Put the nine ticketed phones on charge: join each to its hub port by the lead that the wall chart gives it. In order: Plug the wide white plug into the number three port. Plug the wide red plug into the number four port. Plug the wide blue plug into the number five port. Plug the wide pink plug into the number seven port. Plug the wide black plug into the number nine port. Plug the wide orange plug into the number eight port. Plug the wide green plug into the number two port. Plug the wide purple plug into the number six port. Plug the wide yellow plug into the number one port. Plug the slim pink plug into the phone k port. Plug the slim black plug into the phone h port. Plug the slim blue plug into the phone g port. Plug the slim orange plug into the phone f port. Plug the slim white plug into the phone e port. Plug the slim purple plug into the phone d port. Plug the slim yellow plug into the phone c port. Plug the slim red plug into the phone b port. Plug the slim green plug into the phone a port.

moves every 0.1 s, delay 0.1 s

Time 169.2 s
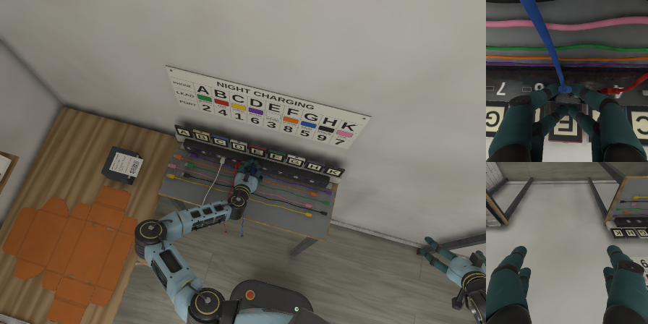C571 R636749271515582555404500527112t519434631i519566631m481566631r481434631e655759195 L506830359528548583405502531014t519513631i519483632m481494631r481508631e429770281

hold
hold
L499499498
hold
L499499497
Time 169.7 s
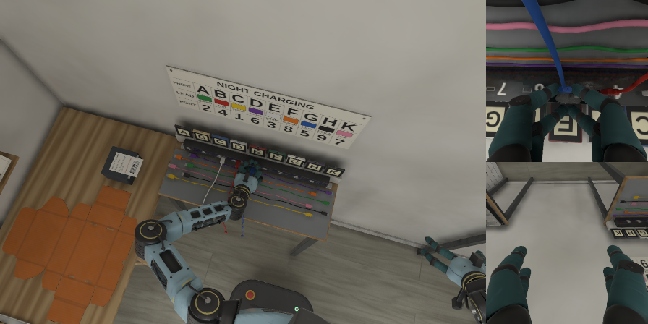C571 R636749271515582555404500527112t519434631i519566631m481566631r481434631e655759195 L506830359528548583405502531014t519513631i519483632m481494631r481508631e429770281

L499499496
L499499496
L499499496
hold
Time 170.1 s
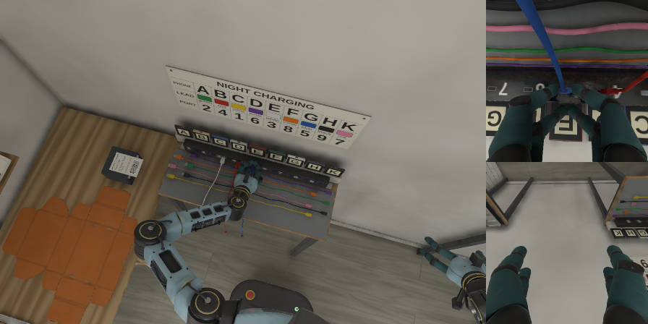C571 R636749271515582555404500527112t519434631i519566631m481566631r481434631e655759195 L506830358528548583405502531014t519513631i519483632m481494631r481508631e429770281

hold
hold
hold
hold
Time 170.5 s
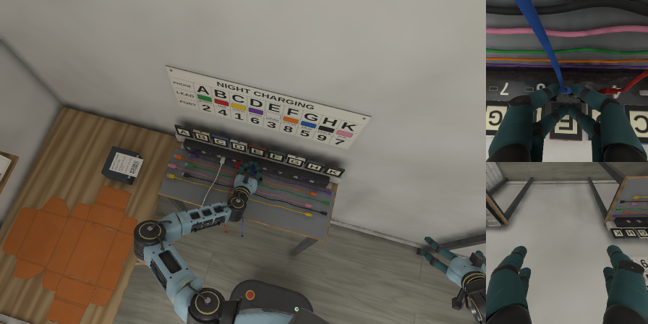C571 R636749271515582555404500527112t519434631i519566631m481566631r481434631e655759195 L506830358528548583405502531014t519513631i519483632m481494631r481508631e428770281

hold
hold
hold
Lt500495498i500506498m500506497r500494497
